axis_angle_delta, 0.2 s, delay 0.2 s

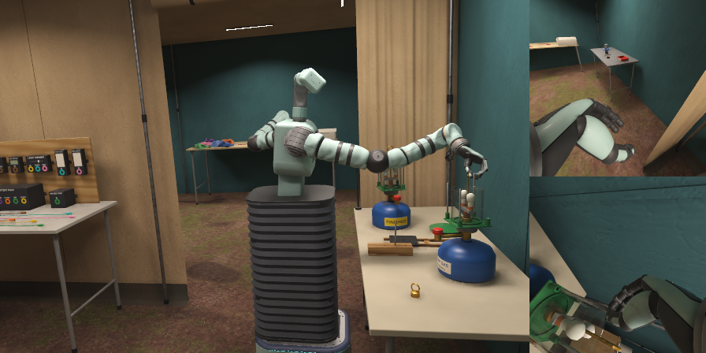R 667 -361 334, -26 -70 -66, 94 -33 -2, 2, tips 13 32 104, 18 47 104, 3 46 102. L -2 622 387, 64 -19 -74, -8 -98 19, 30, tips 13 -18 104, 18 -61 105, 3 -60 105. Base. Camera 244 -1858 638, -20 96 -18, 98 19 -7

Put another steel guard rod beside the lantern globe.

right position: -0.1 -0.2 -0.1; rotation: -0.26 0.89 -0.38 0.1; gripper: 0.0; thumb: 0.0 0.3 -0.1; index: 0.0 -0.1 -0.1; middle: 0.0 -0.1 0.0
left position: 0.0 0.0 0.0; rotation: 0.76 -0.65 0.08 0.1; gripper: 3.0; thumb: 0.0 0.0 0.0; index: 0.0 0.0 0.0; middle: 0.0 -0.1 0.0
base: 0.0 0.0 0.0
